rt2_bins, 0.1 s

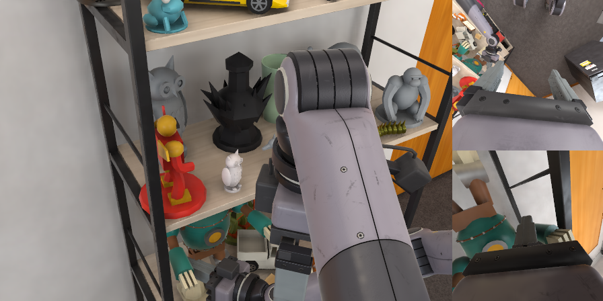R 633 -298 212, 97 -23 -7, 24 96 12, 0. L 401 -52 586, 0 0 -100, 0 100 0, 94. Camera 385 272 968, 22 -77 -60, -96 -28 0

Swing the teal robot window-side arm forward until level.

0 127 129 133 128 128 128 255 128 128 128 128 128 128 0
